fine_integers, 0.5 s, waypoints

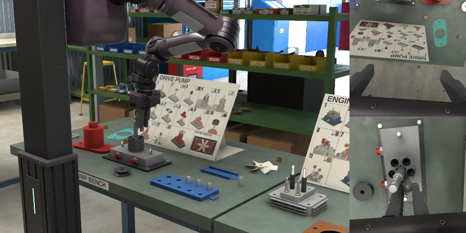R 270 -27 141, 0 14 -99, 100 0 0, 13. L 504 91 550, 0 0 -100, 0 100 0, 110. Base. Camera -908 -1270 574, 71 66 -23, 68 -74 -1
26961,-2676,14094,-21506,-21488,-1461,1339,50416,9056,54982,-7,-31400,-15,11000,0,0,0

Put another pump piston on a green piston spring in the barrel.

25978,-2494,13294,-21456,-21444,-1459,44,50408,8986,54997,-4,-31410,-10,11000,76,5,-2
